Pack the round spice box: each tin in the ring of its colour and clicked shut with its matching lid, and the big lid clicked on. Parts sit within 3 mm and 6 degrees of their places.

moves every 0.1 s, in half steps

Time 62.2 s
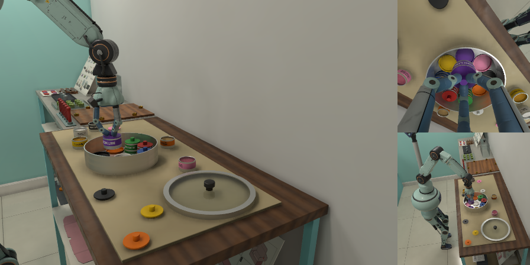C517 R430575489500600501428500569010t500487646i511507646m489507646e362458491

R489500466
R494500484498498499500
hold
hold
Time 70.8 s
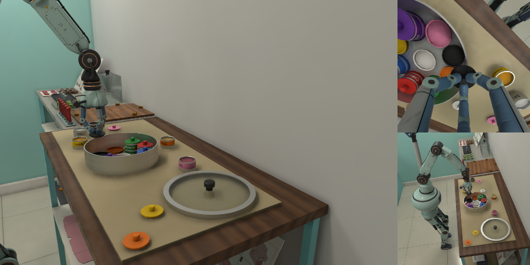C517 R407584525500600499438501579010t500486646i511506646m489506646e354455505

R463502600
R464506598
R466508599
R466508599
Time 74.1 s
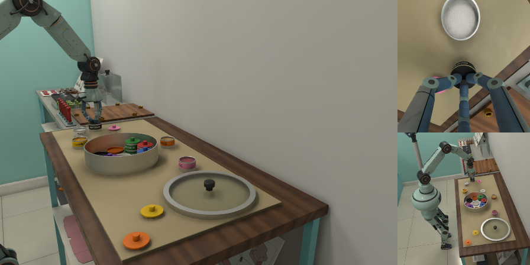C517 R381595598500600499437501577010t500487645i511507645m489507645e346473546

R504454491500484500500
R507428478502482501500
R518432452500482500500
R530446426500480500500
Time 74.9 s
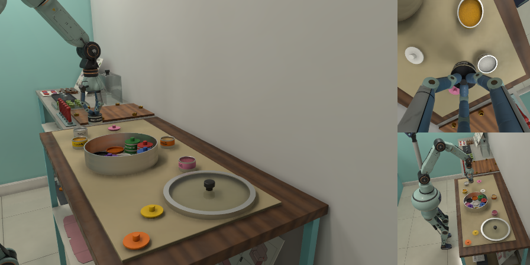C517 R391579570500600500418500557010t500487646i511507645m489507645e345458527

R536494402498482499500
R537494400498480499500
R538492403498480499500
R537494404497482501500
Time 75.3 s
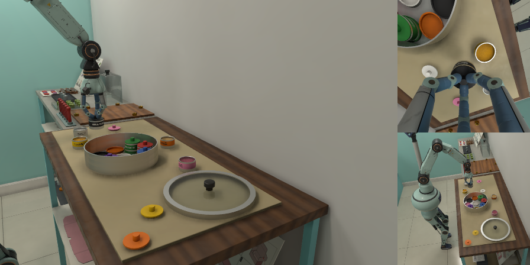C517 R399577549500600501410500544010t500487646i511507645m489507645e347454516

R537494404498482499500
R536494402498482499500
R537494400498482499500
R537494404498482499500
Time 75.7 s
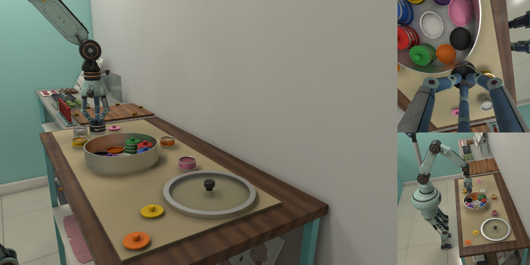C517 R407576528500600501405500532010t500487646i511507645m489507645e349452507

R531496417498484499500
R526496431497486501500
R519498450497490501500
R512498467498494499500
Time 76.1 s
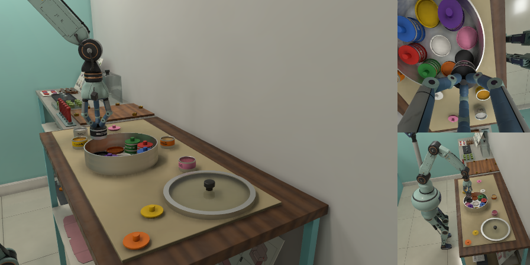C517 R412576514500600500403499523010t500487646i511507645m489507645e352452501

R505498484
Rt500511494i485492492m513491492
R500500500
hold
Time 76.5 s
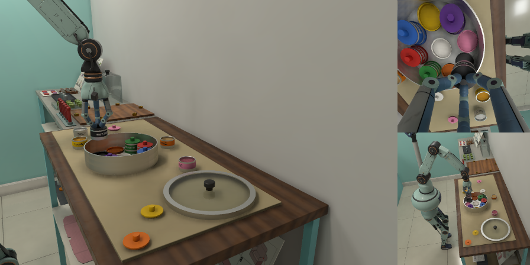C517 R413576513500600500403500522010t500487645i511507646m489507645e352452500

hold
hold
R500514500
R498532499
R498548499
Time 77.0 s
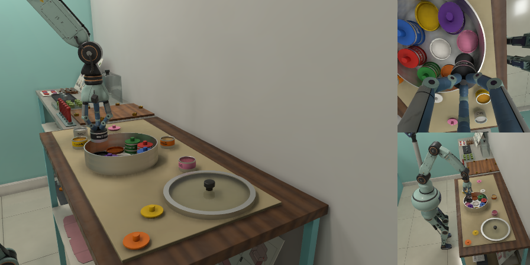C517 R412579513500600500403500522010t500487645i511507646m489507645e354453500

R498554499
R500550500
R500542500
R500532500
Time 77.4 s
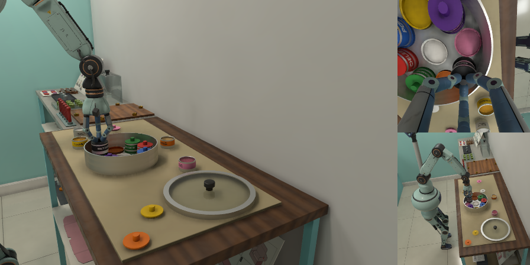C517 R412590513500600500403500523010t500487645i511507646m489507645e360458502

R500524500
R500518500
R500514500
hold
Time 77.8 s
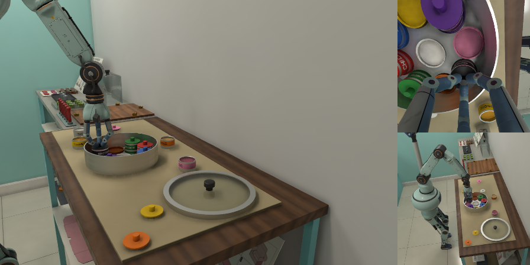C517 R412593513500600500403500523010t500487645i511507645m489507645e362460503

hold
R500504500t500508496i489493494m511493495
R500500500t500503498i496498498m504498498
R500498500t500499500i501501500m499500500
R501498498t500497500i503502500m497502500
Rt500497500
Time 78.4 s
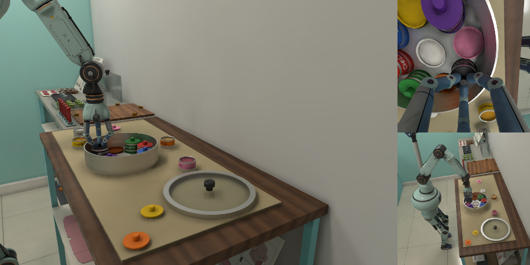C517 R412593513500600500403500522015t500485646i513508646m487508646e362460502

R500498500
hold
Rt500499500i502501500m499501500
R502498501t500494501i506503501m495503501
R502482501i506503501m495503501
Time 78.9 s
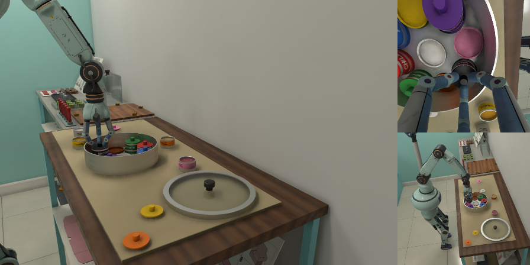C517 R412592513500600500403500523025t500479646i517510646m483510646e362460502

R499462504m496502501
R496446517
R493444536t500499500m498501500
R492470567i501500500
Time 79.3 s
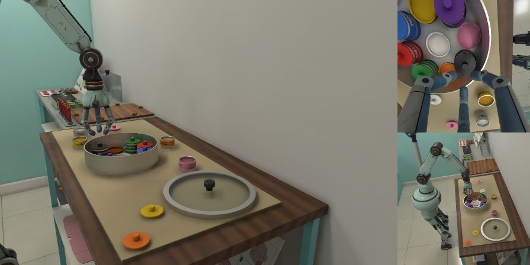C517 R412582518501600500403501523031t500476646i520512647m480512647e356455503

R490496592
R488512602
R488514602
R486514601502500501500
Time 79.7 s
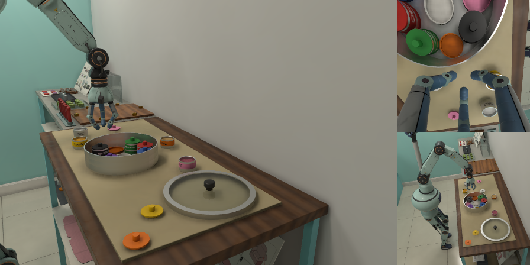C517 R409584540500600499403500522032t500476646i521512647m479512647e355457512

R486512601
R486512601
R487512604
R488514602
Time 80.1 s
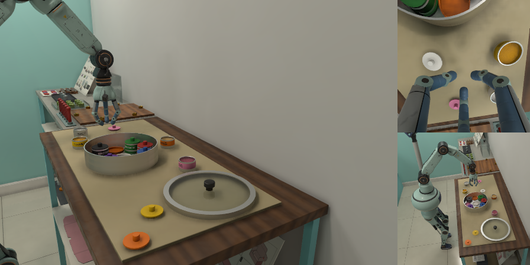C517 R406587562500600499403500522032t500476646i521512647m479512647e356463524

R488514602
R486514601
R486512601
R486512601
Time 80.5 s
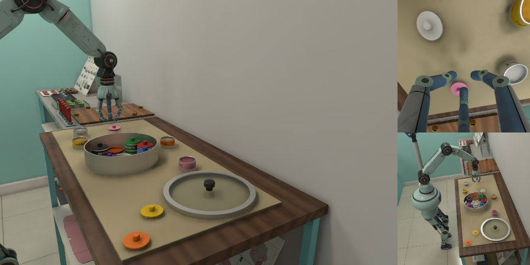C517 R404589584500600499403500522032t500476646i521512647m479512647e356471535

R487514599
R489522582
R491528564
R495528540
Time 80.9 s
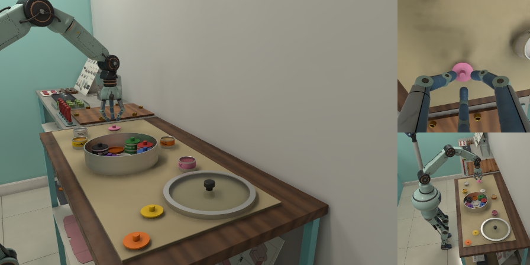C517 R402595601500600499403500522032t500476646i521512647m479512647e356481546

R500524519
R498514506
R499504502
hold
hold
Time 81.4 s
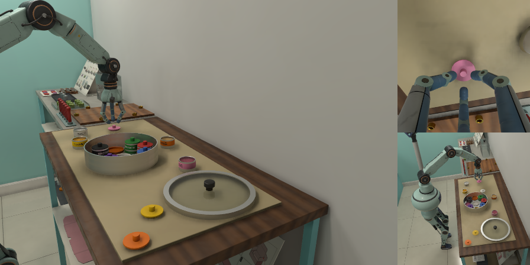C517 R402597602500600500403500522032t500476646i521512647m479512647e356484548

hold
R502516497t500505500i495497500m504497500
R503530495
R502530497t500505500m505497500
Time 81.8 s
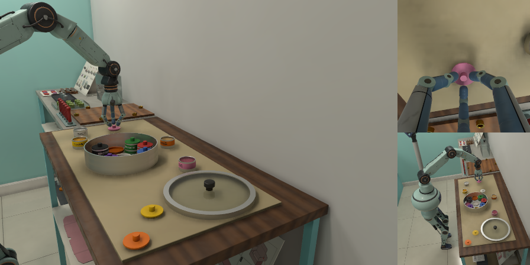C517 R402601602500600500403500522024t500480646i517510647m482510647e357486548

R501520498t500505500i495497500m505497500
Rt500505500i495497500m505497500
Rt500505500i495497500m505497500
R500502500t500505500i495497500m505497500
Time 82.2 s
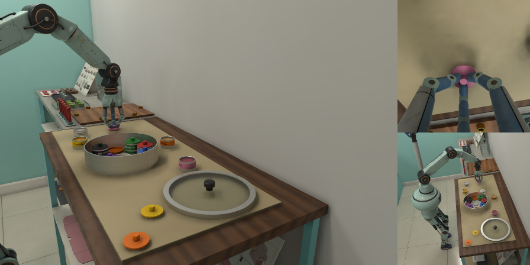C517 R402603602500600500403500522014t500485647i513508647m487507647e357487549

Rt500499500i499500500m505497500
Rt500504498i494497497m505497497
Rt500509495i488493493m511494493
Rt500514493i483490489m516491489
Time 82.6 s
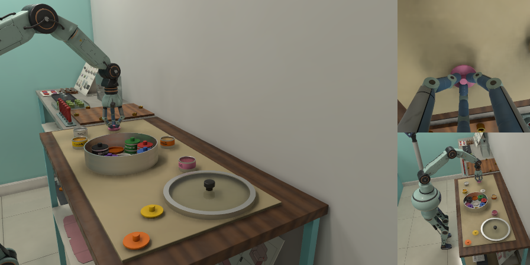C517 R402603602500600500403500522011t500486646i511507647m489506647e357487549

Rt500514493i483490489
Ri484490490
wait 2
R502482497
R507464493
R519446482
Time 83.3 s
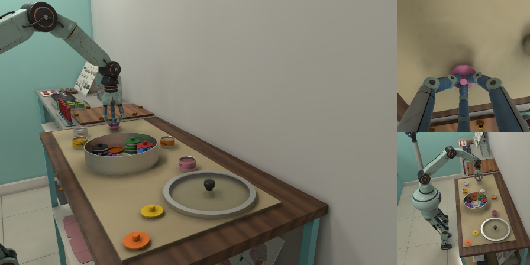C517 R403599601500600500403500522010t500486646i511507646m489506646e357485547

R533442469
R549450451
R562468438
R568480433
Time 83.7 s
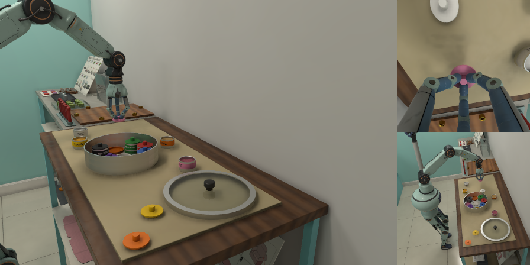C517 R412589591500600500403500523010t500486646i511507646m489506646e360479540

R572486430
R572488428
R572490428
R572490428
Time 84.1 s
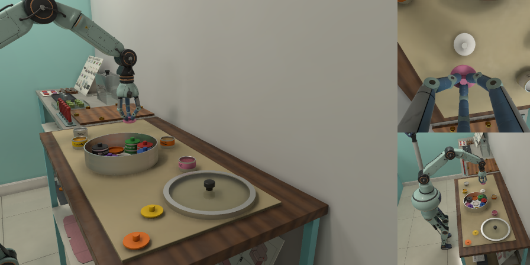C517 R428586576500600500403500522010t500486646i511507646m489506646e367480532

R571490429
R572490430
R571490429
R571490429
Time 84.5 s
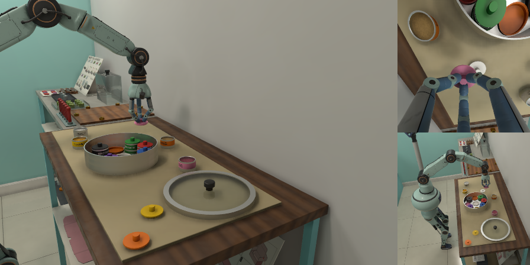C517 R443584560499600500403499522010t500486646i511507646m489506646e374483524

R570490431
R561492440
R550494449i485489490m514490490
R535494465
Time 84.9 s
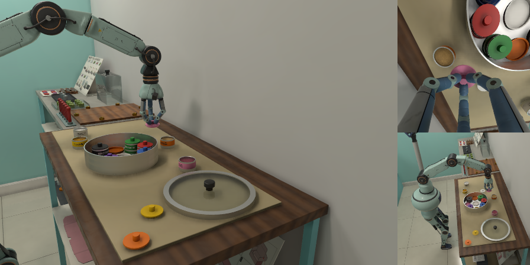C517 R456582547499600500403499522010t500486646i511507646m489506646e381489518

R523496477
R512498489
hold
hold
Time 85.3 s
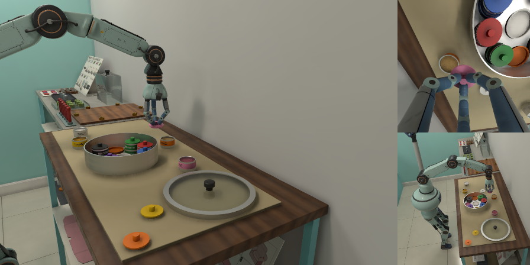C517 R460582544500600500403500523010t500486646i512506646m489506646e382491516

hold
B500499500
B500496500
B500491500
B500485500
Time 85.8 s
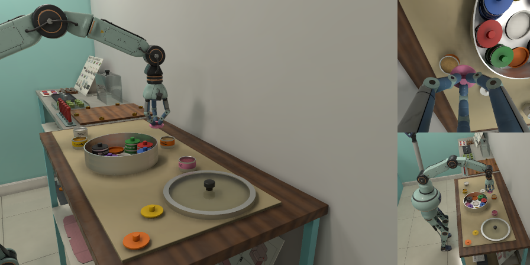C517 R460581543500600500403500523010t500486646i512506646m489506646e383491515

B499481500
B499477500
B499473500
B500470500
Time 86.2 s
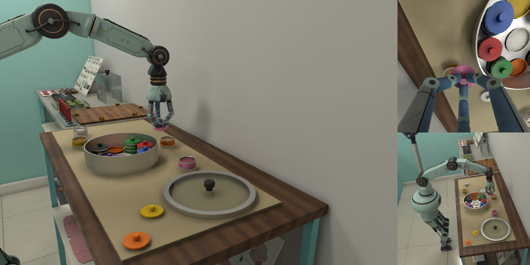C517 R465581534500600500403500523010t500486646i512506646m489506646e388491506

B500468500
B499465500
B499464500
B499463500
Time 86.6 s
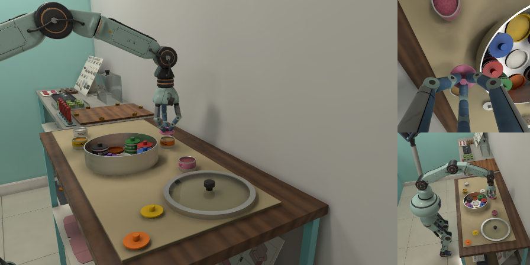C517 R473582522500600500403500523010t500486646i512506646m489506646e396491494

B499463500
B499463500
B500464499
Rm513490491 B500466499
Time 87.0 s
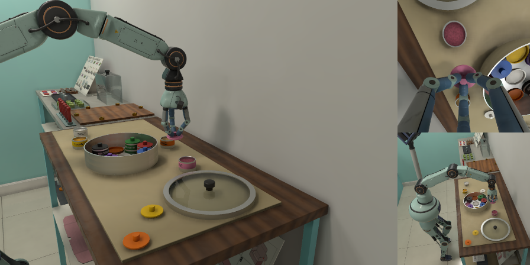C517 R482582508500600500403500523010t500486646i512506646m489506646e404491480

B499468500
B499472500
B499475500
B500479500
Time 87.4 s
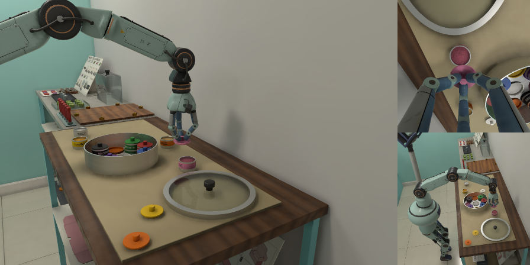C517 R488582496500600500403500523010t500486646i511506646m489506646e411491469

B500483500
B500487500
B500492500
hold
